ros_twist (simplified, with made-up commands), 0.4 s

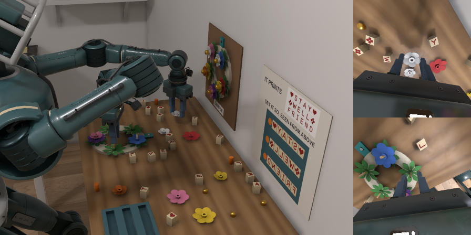R 335 35 66, 0 0 -100, -52 -85 0, 27. L 611 130 55, 0 0 -100, 34 -94 0, 42. Base. Camera 28 -1060 753, 39 79 -48, 90 -43 1

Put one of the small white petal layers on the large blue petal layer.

right_twist: {linear: {x: 0.066, y: -0.216, z: 0.023}, angular: {x: -0.01, y: -0.04, z: 0.12}}
right_gripper: {position: 0.067}
left_twist: {linear: {x: -0.179, y: -0.069, z: 0.046}, angular: {x: 0.00, y: 0.01, z: -0.53}}
left_gripper: {position: 0.038}
cmd_vel: {linear: {x: 0.000, y: 0.000}, angular: {z: 0.000}}
